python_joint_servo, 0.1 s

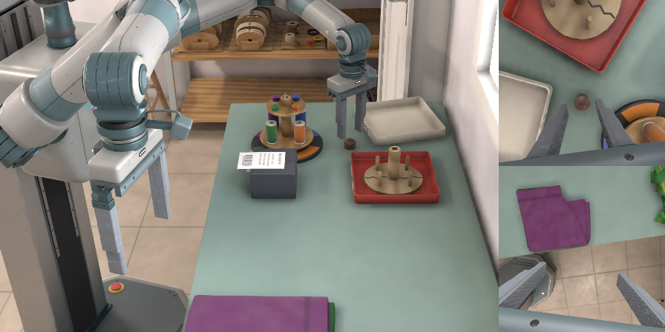R joints 131 -11 99 88 50 91 105, 515 -506 366, 0 0 -100, 0 -100 0, 128. L joints 106 59 -114 98 -84 79 2, 597 422 52, 0 0 -100, -56 -83 0, 50. Torso joints 568. Base. Camera 1014 -1248 1031, -33 78 -53, 93 36 -5
right.servo_j([2.279, -0.192, 1.723, 1.543, 0.880, 1.596, 1.836])
right.gripper.move(0.128)
left.servo_j([1.844, 1.034, -1.987, 1.714, -1.460, 1.375, 0.042])
left.gripper.move(0.050)
torso.move(0.568)
base.move(0.000, 0.000, 0.000)

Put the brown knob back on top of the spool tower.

left.servo_j([1.829, 1.032, -1.990, 1.712, -1.469, 1.359, 0.042])
